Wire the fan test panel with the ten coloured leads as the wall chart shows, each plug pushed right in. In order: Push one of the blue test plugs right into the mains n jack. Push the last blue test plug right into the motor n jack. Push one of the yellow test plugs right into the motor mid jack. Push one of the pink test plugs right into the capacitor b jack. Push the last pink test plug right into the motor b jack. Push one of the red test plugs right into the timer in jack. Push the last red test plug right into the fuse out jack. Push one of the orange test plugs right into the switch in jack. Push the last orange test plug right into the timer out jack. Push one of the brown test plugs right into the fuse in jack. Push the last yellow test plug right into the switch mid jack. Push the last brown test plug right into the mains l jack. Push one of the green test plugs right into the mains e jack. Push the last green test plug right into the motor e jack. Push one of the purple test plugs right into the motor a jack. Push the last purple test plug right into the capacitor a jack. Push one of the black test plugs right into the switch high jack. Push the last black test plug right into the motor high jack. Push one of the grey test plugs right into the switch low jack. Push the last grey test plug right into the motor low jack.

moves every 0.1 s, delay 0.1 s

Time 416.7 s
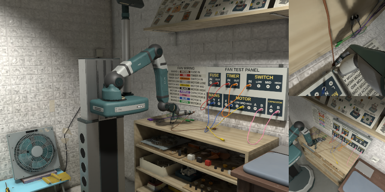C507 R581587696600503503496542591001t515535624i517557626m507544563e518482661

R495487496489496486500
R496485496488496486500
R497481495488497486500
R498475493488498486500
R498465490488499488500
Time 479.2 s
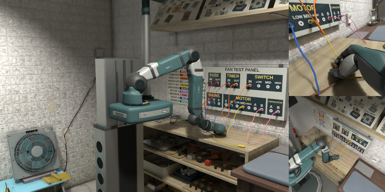C507 R615607634535561571590500456013t516527624i515566626m507544574e563489606

hold
hold
hold
hold
hold
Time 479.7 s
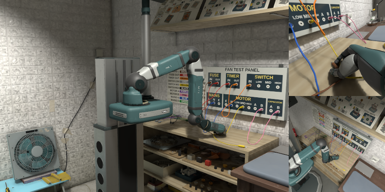C507 R615607634535561571590500456012t515527624i515566626m507544574e563489606

hold
hold
hold
hold
hold
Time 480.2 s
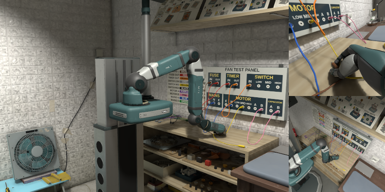C507 R615607634535561571590500456012t515527624i515566626m507544574e563489606

R498500505500499500500i500500499
R496500510500498500500
R493500511500497500500
R491500509
R494500505500499500500
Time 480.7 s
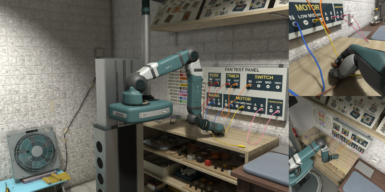C507 R613607638533561572591500459012t515528624i515566625m507544575e562489608

Ri500500501
R499500501t500500501
R499500501500500500500i500500501
Rt499499501
R500500500t499499500
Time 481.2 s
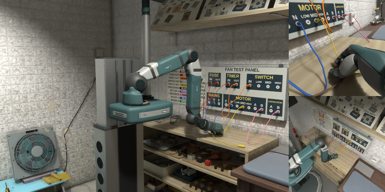C507 R612607639532561572591500460012t516528625i515567626m507544574e562489609

hold
R499502498502501499500
R496503496504502498500i500500499
R496503496504502499500
R498503498t498499500
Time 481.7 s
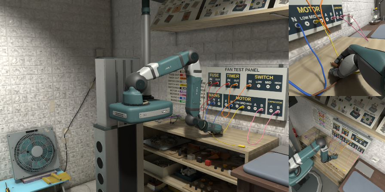C507 R611607638534558574591500458012t516528625i515566625m507544574e563491609

hold
hold
Rt498505500i500497501
hold
Rt499506500i500496500
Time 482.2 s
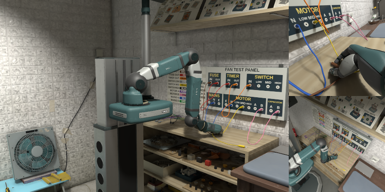C507 R611607638535557574590500457011t516529625i516566626m507544574e563492609

Rt499506499i500493499
Rt499506499i500493499
Ri500494500
Rt499504500
Rt499504499i500494498m500500499
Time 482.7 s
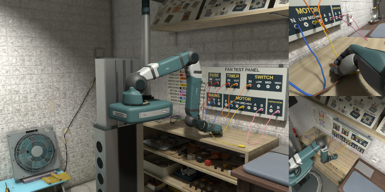C507 R611607638535557574590500457002t516535624i516561626m507544574e563492609

Rt500510497i502488496m500500497
Rt500516495i502483494
Rm500500497
Rm500500497
Rm500500497
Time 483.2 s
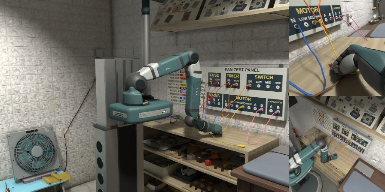C507 R611607638535557574590500457000t516537625i516558626m507544571e563492609

Rm500500497
hold
R499500500m500500497
R498493498
R498487496501501500500m500500497
R498484495503503501500t501509497i502489497m500500497
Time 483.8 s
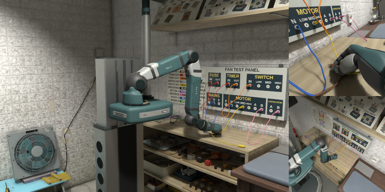C507 R610605638535557574590500457000t515538624i516558626m507544566e563490608

R498484494505504502500t501506498i501492498
R499487494506504502500m500501499
R499490494506504502500t501507498
R500491494506504502500
R500491494506504502500
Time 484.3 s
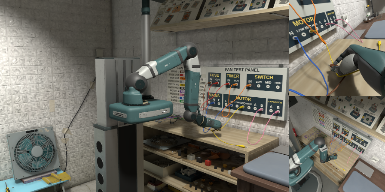C507 R610598635539551577587508451000t515537625i516559626m507545564e560484606

R499492494505504502500
R499493495504503502500
R500496497503502501500
R500499499
hold
